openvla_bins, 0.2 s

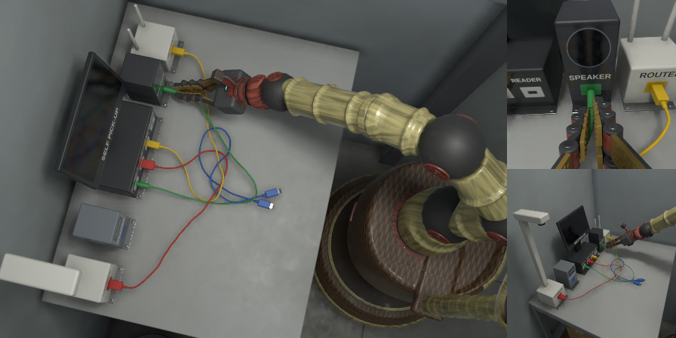R -167 -184 1505, -81 -7 59, 22 -96 19, 5. Camera 1491, 0 -20 -98

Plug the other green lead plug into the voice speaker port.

124 127 128 126 128 128 14
